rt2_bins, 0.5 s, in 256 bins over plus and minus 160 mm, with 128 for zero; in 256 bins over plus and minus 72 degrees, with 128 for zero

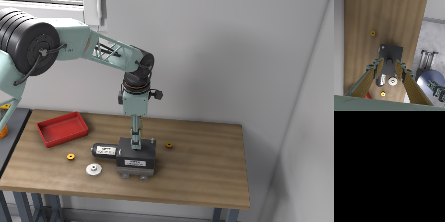R 812 -479 148, 1 -1 -100, -100 -1 -1, 47. Camera -290 -601 1237, 76 1 -65, 6 -100 5

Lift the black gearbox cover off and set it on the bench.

0 127 129 111 128 128 127 245
